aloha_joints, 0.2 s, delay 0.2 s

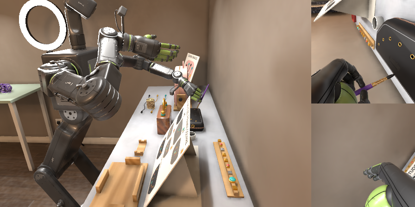R joints 86 38 -50 142 -135 88 -8, 412 -19 508, 45 89 -2, 82 -43 -38, 96, tips 15 -12 123, 21 106 124, 4 106 125, -13 107 122, -28 104 102. L joints 46 72 -65 91 137 -22 -133, 560 350 135, 82 3 -57, -6 100 -3, 0, tips 18 -35 107, 19 -54 108, 7 -45 63, -10 -43 56, -22 -42 51. Torso joints 457. Base. Camera 557 -863 577, -21 91 -35, 98 21 -5
[0.811, 1.261, -1.127, 1.597, 2.383, -0.390, -2.325, 0.00, 0.018, -0.035, 0.107, 0.019, -0.054, 0.108, 0.007, -0.045, 0.063, -0.010, -0.043, 0.056, -0.022, -0.042, 0.051, 1.495, 0.656, -0.881, 2.478, -2.361, 1.541, -0.143, 1.00, 0.015, -0.012, 0.123, 0.021, 0.106, 0.124, 0.004, 0.106, 0.125, -0.013, 0.107, 0.122, -0.028, 0.104, 0.102, 0.457, 0.000, 0.000, 0.000]

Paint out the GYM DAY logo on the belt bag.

[0.816, 1.260, -1.131, 1.598, 2.377, -0.389, -2.318, 0.00, 0.018, -0.041, 0.104, 0.020, -0.048, 0.104, 0.007, -0.045, 0.063, -0.011, -0.042, 0.057, -0.022, -0.042, 0.051, 1.495, 0.656, -0.881, 2.478, -2.361, 1.542, -0.142, 1.00, 0.015, -0.012, 0.123, 0.021, 0.106, 0.124, 0.004, 0.106, 0.125, -0.013, 0.107, 0.122, -0.028, 0.104, 0.102, 0.457, 0.000, 0.000, 0.000]
